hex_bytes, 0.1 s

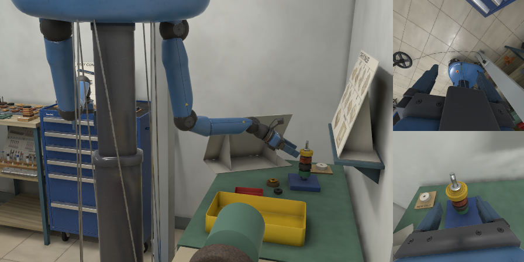R 445 585 1736, 87 50 -7, -9 1 -100, 79. L -554 562 1999, 0 100 0, 99 0 13, 94. Base. Camera 1568, 0 28 96, 100 -2 0

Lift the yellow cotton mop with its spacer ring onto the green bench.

8327F98087F18027FB28E800800800800800800000800800800
